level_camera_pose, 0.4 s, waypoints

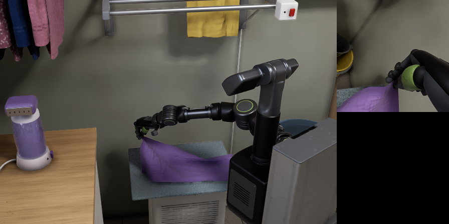R -129 983 1500, -20 97 14, -78 -25 58, 0, tips 3 50 108, 23 46 107, 9 56 116, -12 48 55, -26 46 51. Camera 1149, 0 50 87, 100 1 0
R468746625480597514422475558000t500500500i500500500m500500500r500500500l500500500

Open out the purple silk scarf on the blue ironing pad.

R467746626479597515423474558000t520533481i498492496m494475486r500499500
